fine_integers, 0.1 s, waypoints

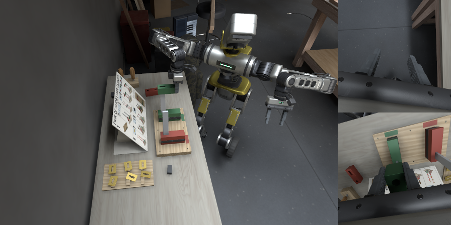R 423 -164 277, 3 -1 -100, 80 61 2, 34. L 386 357 266, 40 14 -91, 34 -94 0, 57. Base. Camera 1248 288 1102, -58 -35 -74, -51 86 -1
42323,-16427,27742,13817,27886,54,3388,38626,35709,26553,-29507,-5257,-6594,5672,0,0,0

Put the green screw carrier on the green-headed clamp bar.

42304,-16354,18376,13983,28136,-19,0,38618,35731,26538,-29552,-5133,-6596,5672,18,14,5
